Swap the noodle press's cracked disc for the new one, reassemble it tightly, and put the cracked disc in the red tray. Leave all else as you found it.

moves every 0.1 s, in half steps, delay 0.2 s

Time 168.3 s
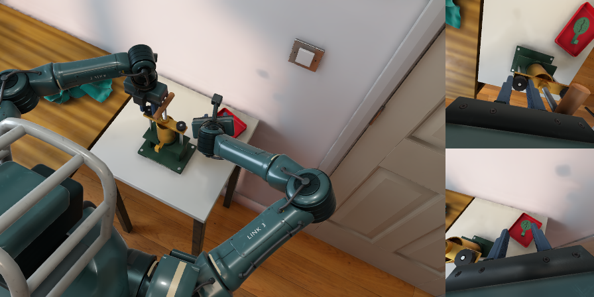C560 R515734413511563577599483500046e556668322 L464738414500600500587500451028e394687389

L498500500500608500500
L498500500500608500500
L498500500502608500500
L498500500502608500500
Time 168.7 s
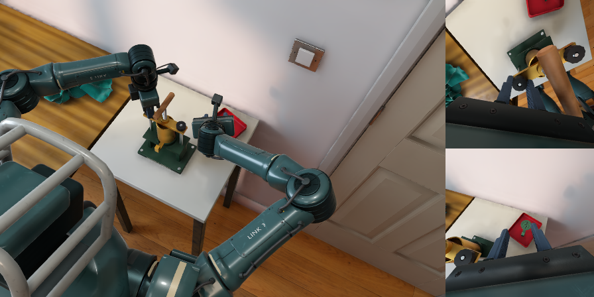C560 R515734413511563577599483500046e556668322 L464738414500600500524500403028e394687389

L498500500500608500500
L498500500500608500500
L498500500502608500500
L498500500502608500500
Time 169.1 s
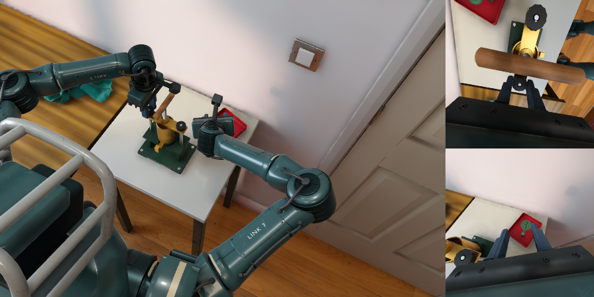C560 R515734413511563577599483500046e556668322 L464738414500600500445500416028e394687389

L498500500502608500500
L500500502500608500500
L500500502500608500500
L500500502500608500500
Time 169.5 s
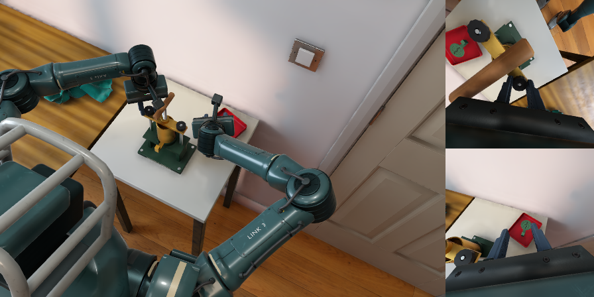C560 R515734413511563577599483500046e556668322 L464738414500600500402500482028e394687389

L500500500500608500500
L500500500500608498500
L500500500500600498500
L500500500500564500500
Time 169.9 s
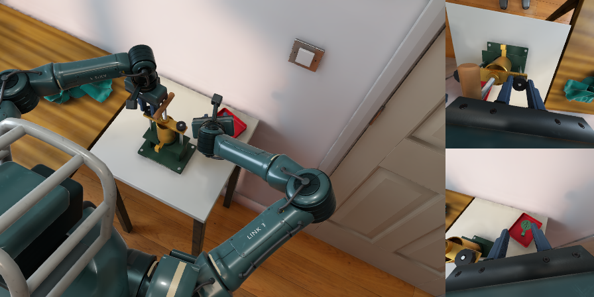C560 R515734413511563577599483500046e556668322 L464738414499600500420500560028e394687389

hold
hold
hold
L500500500500502498510
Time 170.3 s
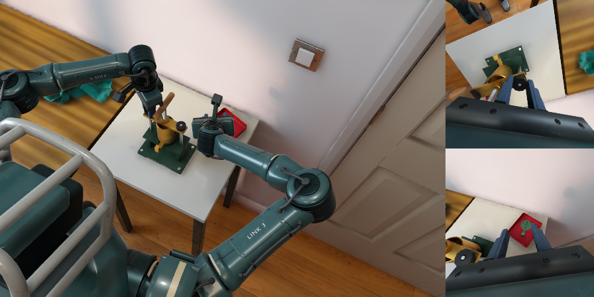C560 R515734413511563577599483500046e556668322 L464738414499600500448500585028e394687389

L500500500500496498500
L500500500500458500500
L500500500500416500500
L500500500500396500500
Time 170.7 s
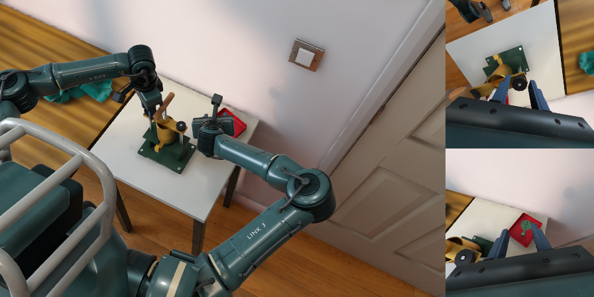C560 R515734413511563577599483500046e556668322 L464738414500600500444500583038e393687389

L500500500500392500500
L500500500500392500500
L500500500500392500500
L500500500498392500500
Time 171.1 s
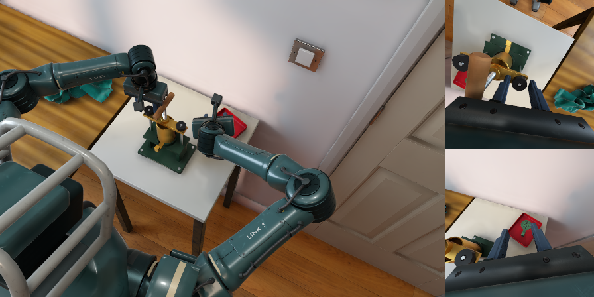C560 R515734413511563577599483500046e556668322 L464738414500600501402500520038e393687389

L500500500498392498500
L500500500500394500500
L500500500500394500500
L500500500500392500500
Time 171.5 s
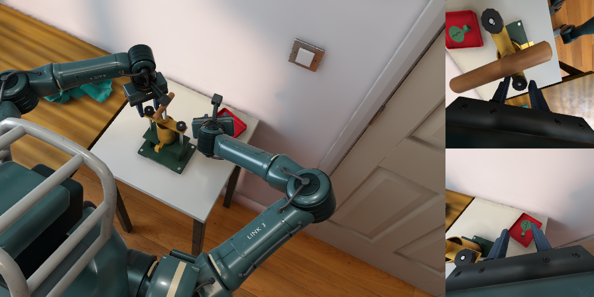C560 R515734413511563577599483500046e556668322 L464738414500600500418500442038e394688389

L500500500500392500500
L500500500500392500500
L500500500500392500500e500496500
L500500500500392500500
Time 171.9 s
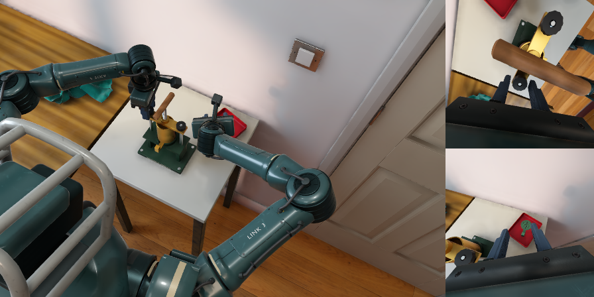C560 R515734413511563577599483500046e556668322 L464738414500600500486500401038e394688389

L500500500500392500500
L500502500500392500500
L500500500500394500500
L500500500500394500500
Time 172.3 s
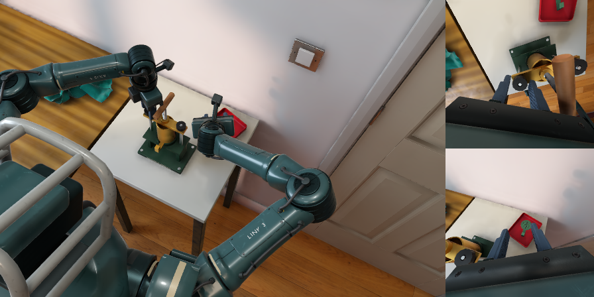C560 R515734413511563577599483500046e556667322 L464738414500600500562500422038e394687389

L500500500500392500500
L500500500500392500500
L500500500500392500500
L500500500500392500500
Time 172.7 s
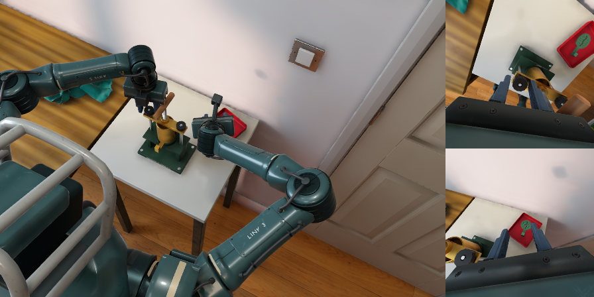C560 R515734413511563577599483500046e556667322 L464738414500600500600500491038e393688389

L500500500500392500500
L500500500500392500500
L500500500500392500500
L500500500500392500500e500494500
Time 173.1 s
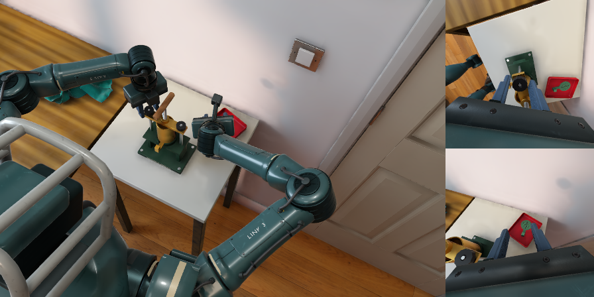C560 R515734413511563577599483500046e556667322 L464738414500600501575500567038e393688389

L500500500500400500462
L500498500500434498500
L500500500
L500500500500536500500
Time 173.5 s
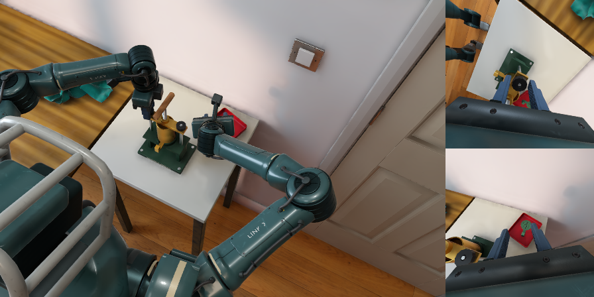C560 R515734413511563577599483500046e556667322 L464738414500600501509499600032e394687389

L500500500500584500500
L500500500500604500500
L500500500500608502500
L500500500500608502500
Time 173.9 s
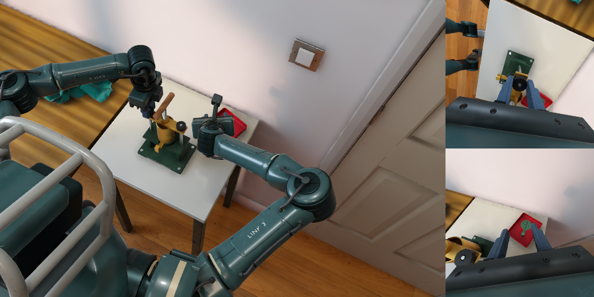C560 R515734413511563577599483500046e556667322 L464738414500600500543499590028e393687389

L500500500500608500500
L500500500500608500500
L500500500502608500500
L500500500502610500500
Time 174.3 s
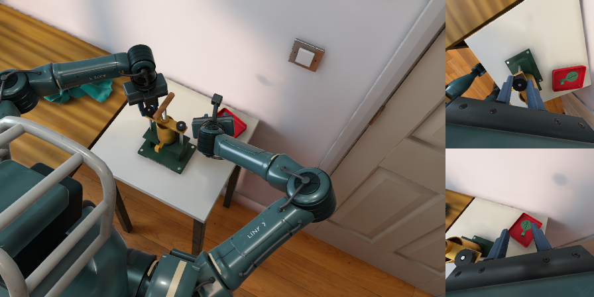C560 R515734413511563577599483500046e556667322 L464738414500600500595500531028e393687389

L500500500502608500500
L500500500502608500500
L498500500502608500500
L498500500502608500500
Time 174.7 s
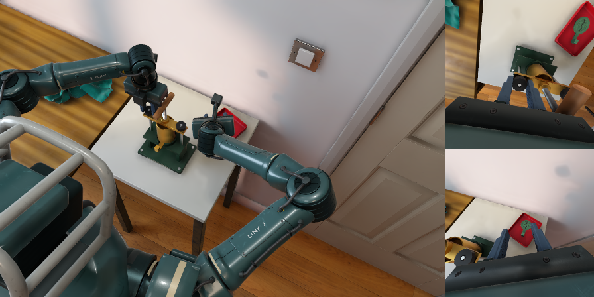C560 R515734413511563577599483500046e556667322 L464738414500600500587500451028e394687389

L498500500502608500500
L498500500502608500500
L498500500502608500500
L498500500502608500500
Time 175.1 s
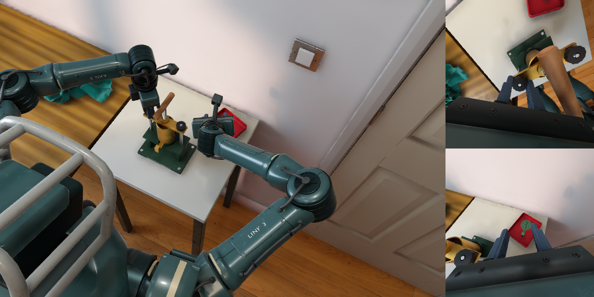C560 R515734413511563577599483500046e556667322 L464738414500600500524500403028e394687389

L498500500502610500500
L498500500502610500500
L498500500502608500500
L498500502502608500500
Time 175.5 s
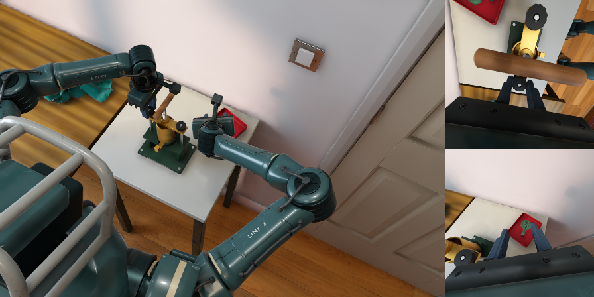C560 R515734413511563577599483500046e556667322 L464738414500600500445500416028e394687389

L498500502502608498500
L498500502500608498500
L500500502500608498500
L500500502500608498500
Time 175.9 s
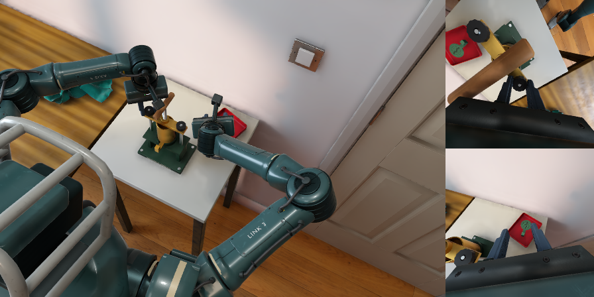C560 R515734413511563577599483500046e556667322 L464738414499600500402499483028e394687389

L500500502500608498500
L500500502500608498500
L500500502500600498500
L500500502500562498500
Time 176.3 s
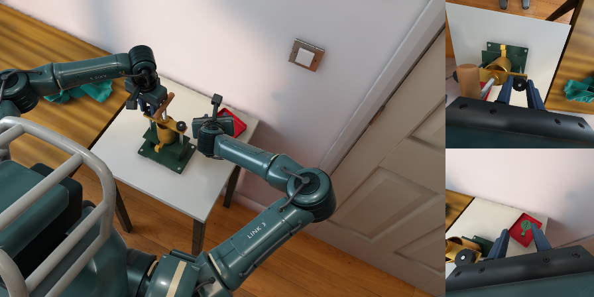C560 R515734413511563577599483500046e556667322 L464738414499600500420499560028e394687389

L500500502500522498500
hold
hold
L500500500500502498510
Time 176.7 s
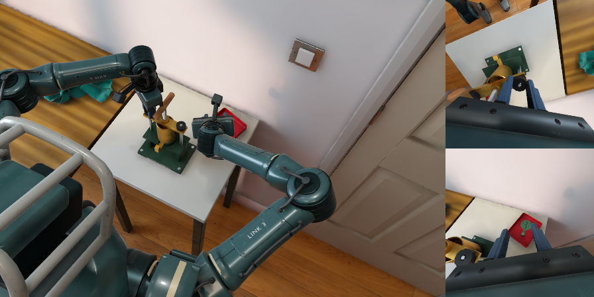C560 R515734413511563577599483500046e556667322 L464738414499600500448499586028e394687389

L500500500500496498500
L500500500500456498500
L500500500500414500500
L502500500498396500500
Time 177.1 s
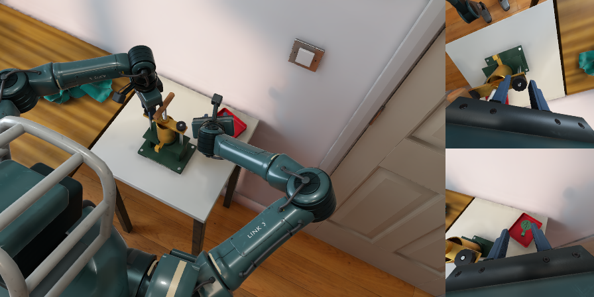C560 R515734413511563577599483500046e556667322 L464738414500600501444499583038e393687389

L502500500498392498500
L500502500500392500500
L498500500500392500500
L500500500500394500500
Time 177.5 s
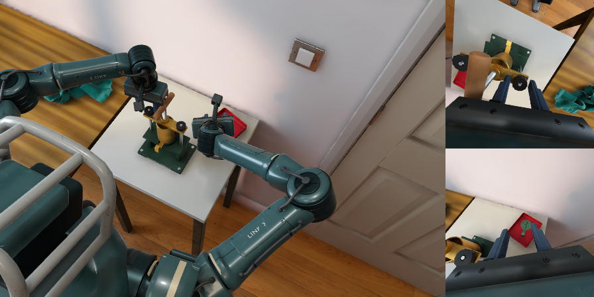C560 R515734413511563577599483500046e556667322 L464738414500600500402500520038e394687389

L500500500500394500500
L500500500500392500500
L500500500500392500500
L500500500500392500500
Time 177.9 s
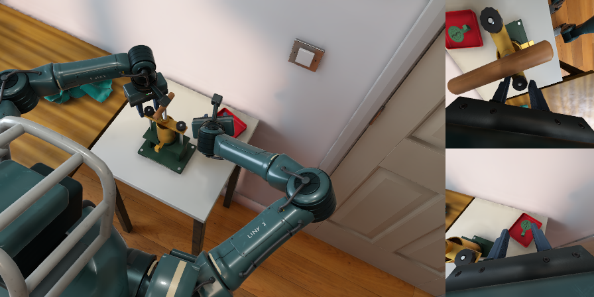C560 R515734413511563577599483500046e556667322 L464738414500600500418500443038e394687389

L500500498500392500500
L500500498500394500500
L500500500500394500500
L500500502500392498500
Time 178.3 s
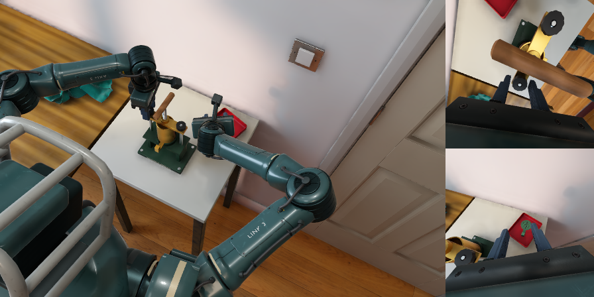C560 R515734413511563577599483500046e556667322 L464738414500600500486500401038e394688389

L500500500500392498500
L500500500500392500500
L500500500500392500500
L500500500500392500500
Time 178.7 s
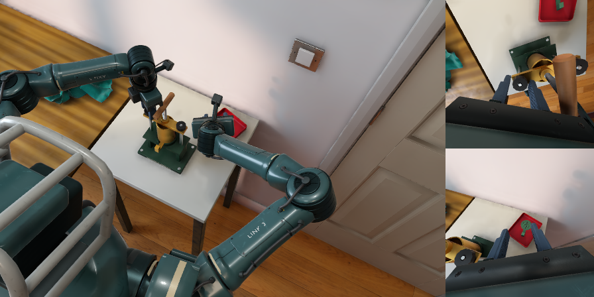C560 R515734413511563577599483500046e556667322 L464738414500600500562500422038e393688389

Re500500498 L500500500500392500500e502494500
L500500500498392500500
L500498500498392500500
L500500500500394500500
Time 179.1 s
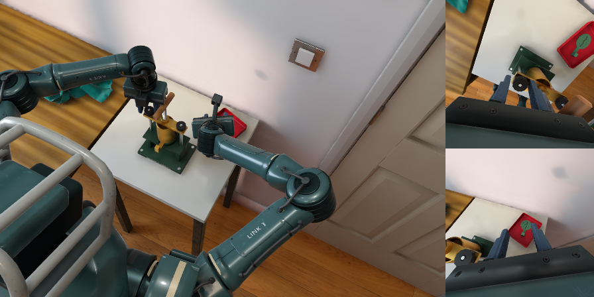C560 R515734413511563577599483500046e556667322 L464739414500600501600500492038e393688389

L500502500500394500500
L500500500500392500500
L500500500500392500500
L500500500500392500500
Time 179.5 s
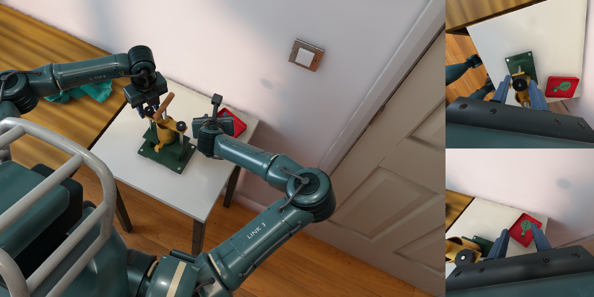C560 R515734413511563577599483500046e556667322 L464738414500600500575500566038e393688389

L500500500498400500462
L500500500498434500500
L500500500500476500500
L502500500502534500500
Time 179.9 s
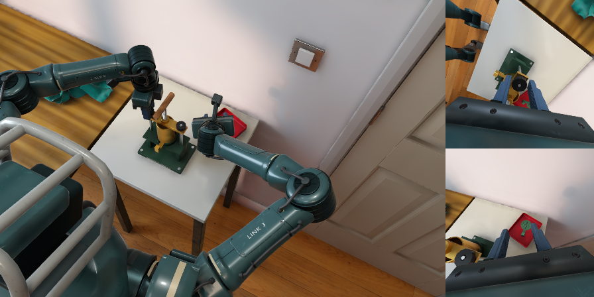C560 R515734413511563577599483500046e556667322 L464738414500600500509500600031e393688389

L502500500502582500500
L502500500502604500500
L502500500502606500500
L500500500502606500500
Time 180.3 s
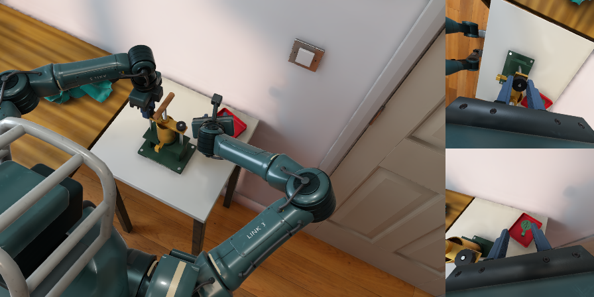C560 R515734413511563577599483500046e556667322 L464738414500600500542500591028e394688389

L500500500500606500500
L500500498500606500500
L500500498500606498500
L500500498500608498500
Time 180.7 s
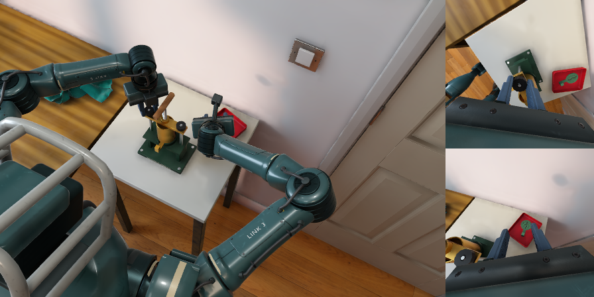C560 R515734413511563577599483500046e556667322 L464738414499600500594501533028e394688389

L500500498500606498500
L500500498500606498500
L498500498500606500500
L498500498500606500500
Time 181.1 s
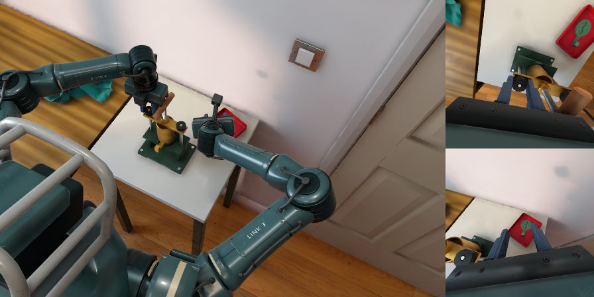C560 R515734413511563577599483500046e556667322 L464739414499600500589501455028e394688389

L498500498500606500500
L498500500500606500500
L498500500500606500500
L498500500500606500500
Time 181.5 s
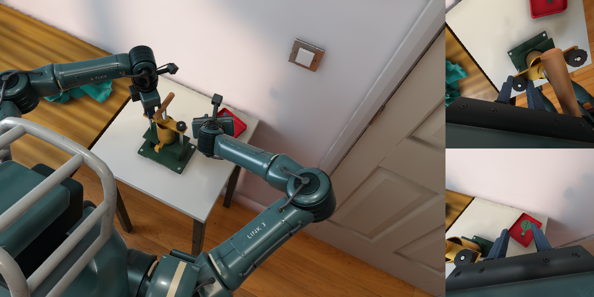C560 R515734413511563577599483500046e556667322 L465739414500600500529500404028e394688389

L498500500500606500500
L498500500500606500500
L498500502500606500500
L498500502500606500500
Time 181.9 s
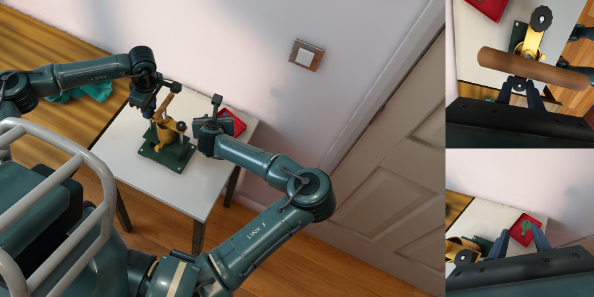C560 R515734413511563577599483500046e556667322 L465739414500600500451500413028e394688389

L498500502500606500500
L498500502500606500500
L498500502500606500500
L498500502500606500500
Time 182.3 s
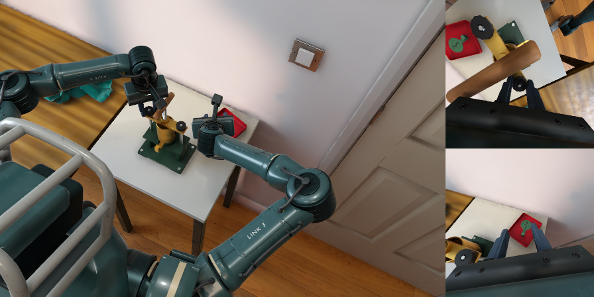C560 R515734413511563577599483500046e556667322 L464739414500600500403500474028e394687389

L500500502500606500500
L500500502500608500500
L500500502500602500500
L500500502500566500500
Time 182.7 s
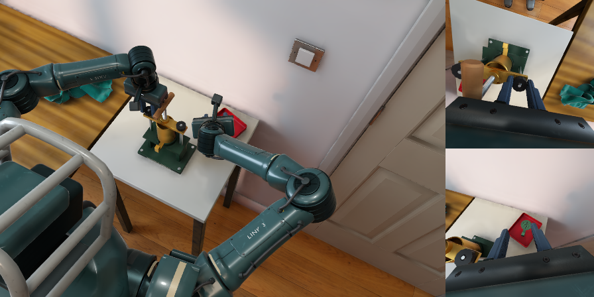C560 R515734413511563577599483500046e556667322 L464739414500600500414500550028e394687389

hold
hold
hold
L500500500502522500500
